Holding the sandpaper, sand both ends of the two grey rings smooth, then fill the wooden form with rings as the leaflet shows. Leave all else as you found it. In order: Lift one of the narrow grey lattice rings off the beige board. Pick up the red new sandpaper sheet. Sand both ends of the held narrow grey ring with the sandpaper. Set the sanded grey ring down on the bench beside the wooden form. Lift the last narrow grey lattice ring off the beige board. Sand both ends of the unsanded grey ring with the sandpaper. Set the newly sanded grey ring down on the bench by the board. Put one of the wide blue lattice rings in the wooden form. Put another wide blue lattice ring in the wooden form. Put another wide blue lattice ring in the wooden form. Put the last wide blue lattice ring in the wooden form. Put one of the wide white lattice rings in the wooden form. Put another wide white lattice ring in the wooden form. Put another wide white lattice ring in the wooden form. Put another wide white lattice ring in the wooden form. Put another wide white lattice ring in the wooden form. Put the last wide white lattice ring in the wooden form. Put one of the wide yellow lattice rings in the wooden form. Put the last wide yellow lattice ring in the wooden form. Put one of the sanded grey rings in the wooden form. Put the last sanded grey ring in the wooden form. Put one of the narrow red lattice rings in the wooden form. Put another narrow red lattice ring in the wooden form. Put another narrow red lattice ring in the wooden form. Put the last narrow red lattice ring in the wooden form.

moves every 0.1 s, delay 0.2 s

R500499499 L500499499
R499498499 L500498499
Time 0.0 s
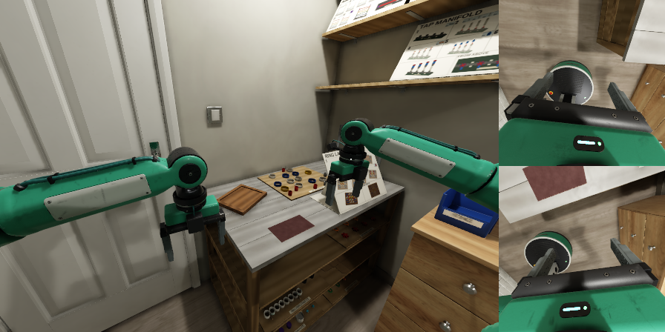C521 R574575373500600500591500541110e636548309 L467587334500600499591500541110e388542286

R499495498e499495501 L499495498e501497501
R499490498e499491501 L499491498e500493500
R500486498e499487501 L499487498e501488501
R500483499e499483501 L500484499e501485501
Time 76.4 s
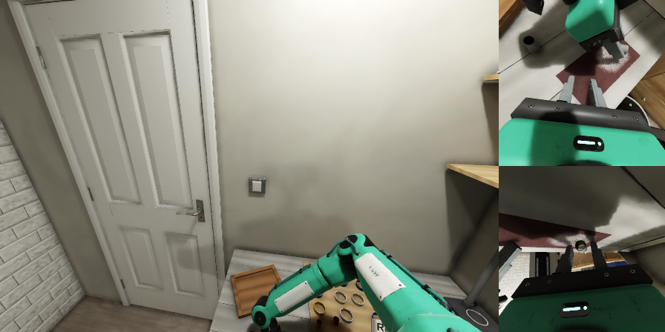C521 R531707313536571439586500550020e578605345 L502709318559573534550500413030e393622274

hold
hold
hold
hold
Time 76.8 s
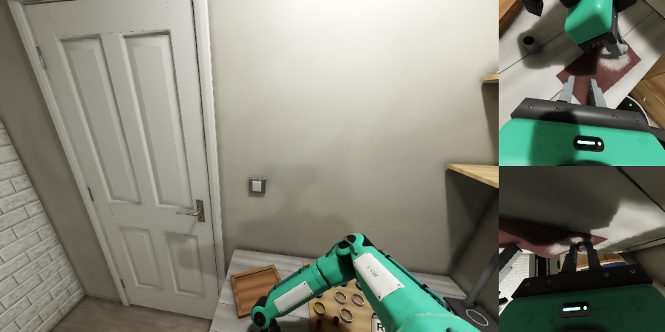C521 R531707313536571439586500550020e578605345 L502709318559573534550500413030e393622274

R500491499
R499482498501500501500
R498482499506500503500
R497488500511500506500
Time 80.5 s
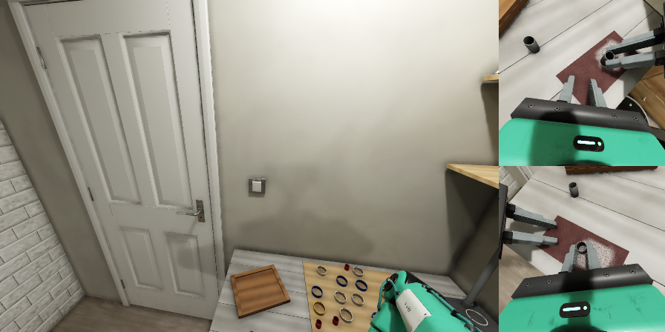C521 R520706316465570563587499549020e604619325 L502709318559573534550500413030e393622275

hold
hold
R515503497
R530502498
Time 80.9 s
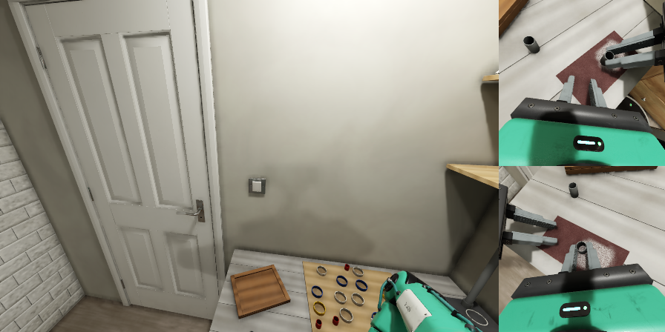C521 R520706316465570563587500549020e604619325 L502709318559573534550500413030e393622275

R540502498e527480492
R537502500e527482489
R519499501e520491488
R498496501
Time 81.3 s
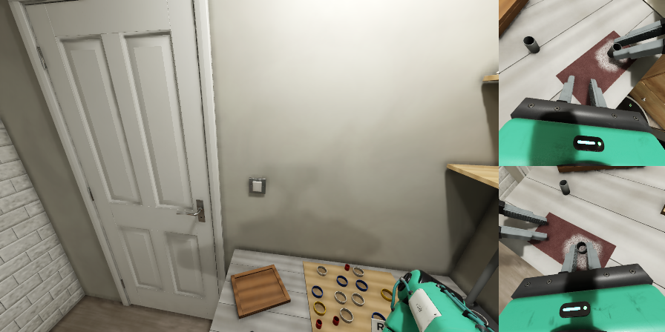C521 R531706315464570562587500550020e614612322 L502709318559573535550500413030e393622275

R477496503499500498500
R465498506498500498500
R468503506499500498500
R482506503
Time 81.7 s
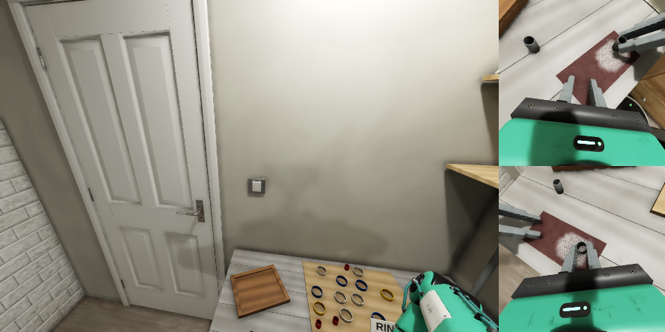C521 R527705316466571561587499549020e611615322 L501709318559573534550500413030e393622275

R505504497e500500500
R524503492e515490495
R534502491e523485492
R536502491
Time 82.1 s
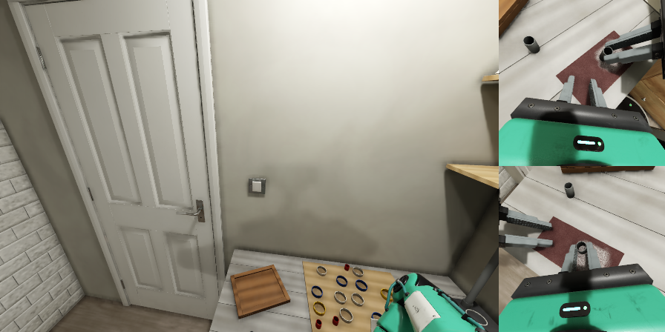C521 R524706317466571561587499550020e611616322 L502709318559573534550500413030e393622275

R519499496
R499496499
R476496494501501500500
R462498486503500500500e470529505
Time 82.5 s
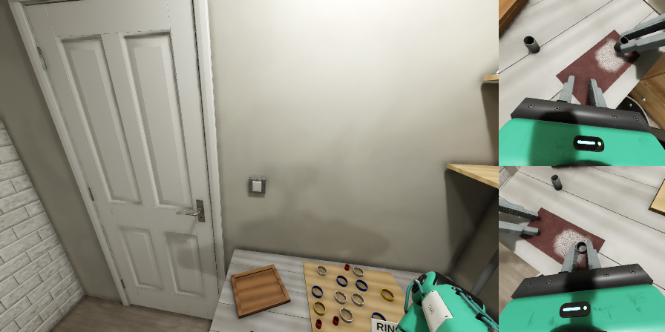C521 R532705315466572561587499550020e615613320 L501709318559573534550500413030e393622275

R466502488e470526505
R482505496501500500500e482514503
R505505498e502500498
R524502494e517490494
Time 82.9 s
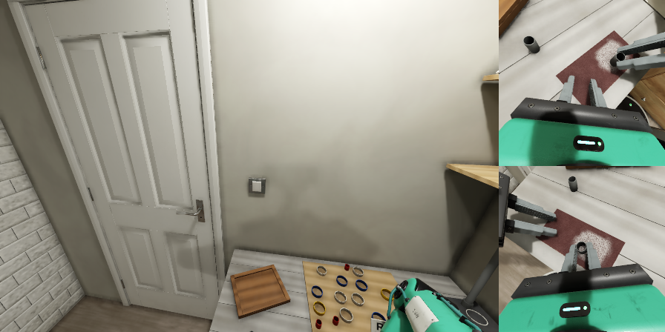C521 R521706311467570563587497549020e606622322 L502709318559573534550500413030e393622275

R536502492e525485492
R536502492e524485492
R520499496e513490496
R500496503e500496502
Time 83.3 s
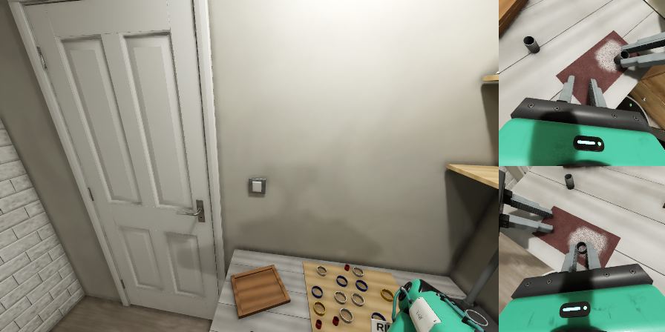C521 R529706309466570563587498550020e614617319 L502709318559573534550500413030e393622275

R479496520498500500500e490498511
R469499532497500502500e486497515
R472503525e485501513
R484505509
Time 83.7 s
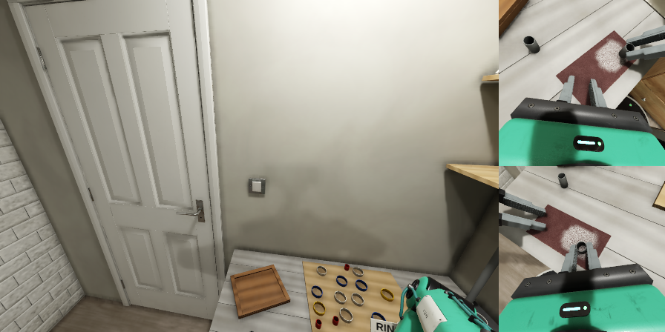C521 R527705314466571562587499549020e611616322 L501709318559573534550500413030e393622275

R506504499
R525503498
R538503499
R538502500e523480492
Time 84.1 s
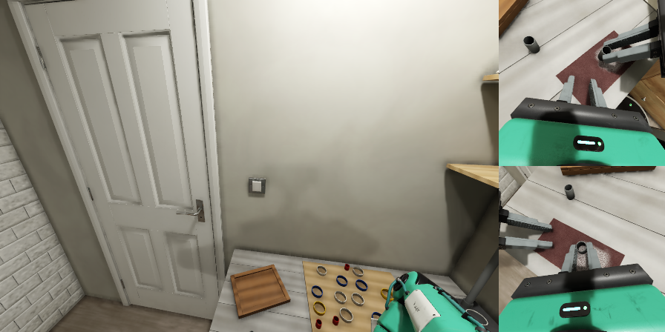C521 R524705318464570561587501550020e612615322 L502709318559573534550500413030e393622275

R521499500
R499496499
R475496491500501497500
R461498483501500496500e467530509
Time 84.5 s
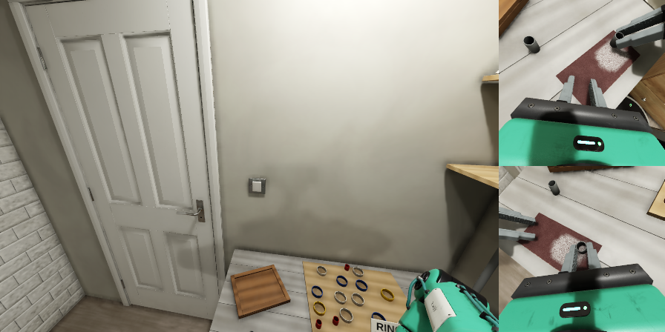C521 R533705318465571561587501549020e617611320 L501709318559573534550500414030e393622275

R466503487e468526508
R481505497
R506504497
R524502490
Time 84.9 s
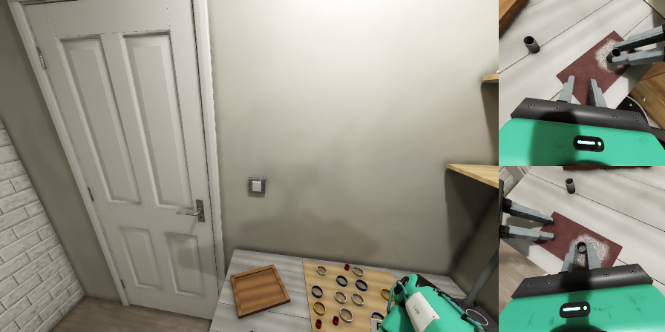C521 R521706314468572562587497549020e606620323 L502709318559573534550500413030e394622275

R534502487
R534502487
R519499493e511492497
R499496500e498498504
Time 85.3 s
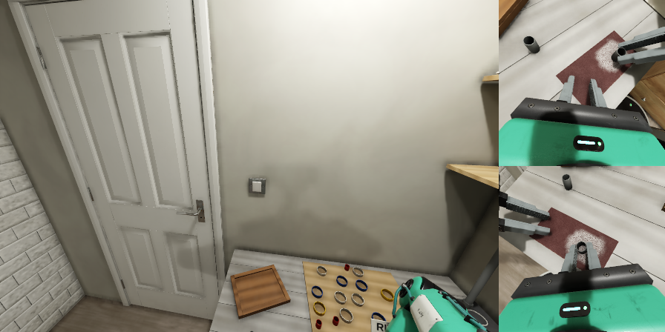C521 R530706311466571562587498550020e614616319 L502709318559573534550500413030e393622275

R478496507500500501500e486507507
R466498510501500503500e479513508
R469503507e479514507
R482505502501500501500e485511503
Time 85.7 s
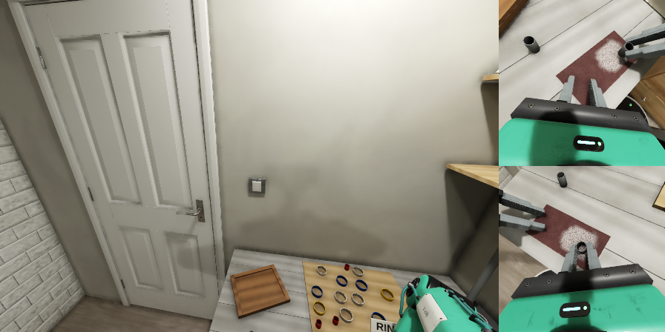C521 R525705312466571562587499550020e610618321 L502709318559573534550500413030e393622275

R506504499e502500498
R525502496e518489494
R537502496e526482492
R537502497e524482492
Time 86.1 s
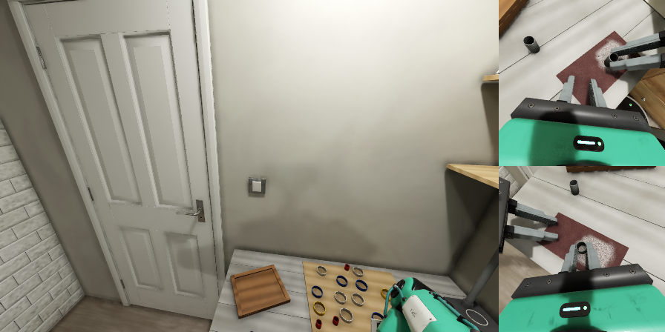C521 R523706313465569563587499549020e610619321 L502709318559573534550500413030e393622275

R520499499
R499496501
R478496512498501499500
R467498521496500498500
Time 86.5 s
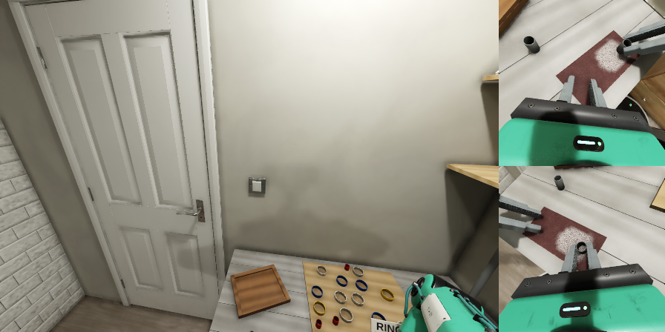C521 R533705312465570563587499550020e615614319 L501709318559573534550500413030e393622275

R471503517e479505514
R483505507
R506504498
R524502496
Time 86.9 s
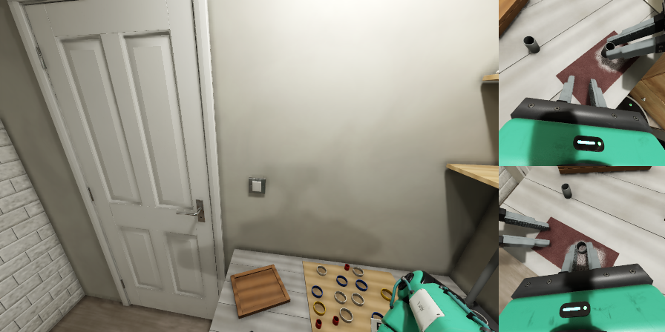C521 R522706318466572560587499549020e608616324 L502709318559573534550500413030e393622275

R535502495
R537501495e523483491
R526495496e516485495
R512490499
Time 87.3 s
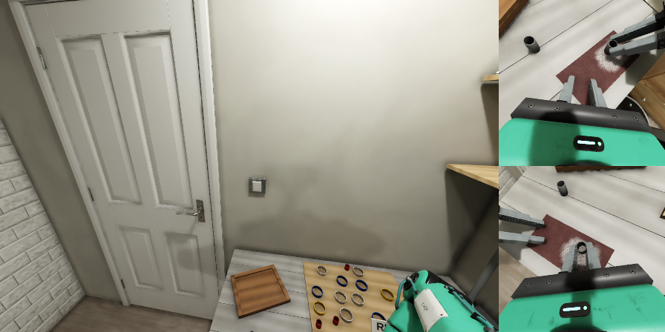C521 R532706317465572560587500550020e617611320 L502709318559573535550500414030e393622275

R502491499
hold
hold
hold
